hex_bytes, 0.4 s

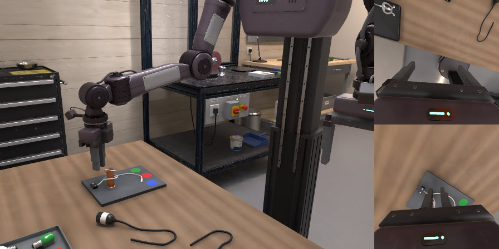R -256 390 854, 0 100 0, 27 0 96, 18. L 309 229 506, 0 100 0, -74 0 67, 110. Base. Camera 450, 0 29 96, 100 -1 0

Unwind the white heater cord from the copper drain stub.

6A27196C680C809ADBE0E800800800800800800000800800800
